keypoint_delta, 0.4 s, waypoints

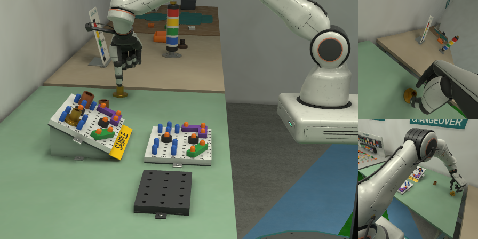R -198 528 2090, 1 100 -1, -2 1 100, 18, tips 21 39 177, 22 94 178, 9 62 105, -14 57 94, -31 56 84. Camera 591, 1 31 95, 100 -3 0

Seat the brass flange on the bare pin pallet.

R501514501500500505500500496t500501500i500500500m500500500r500500500l500500500
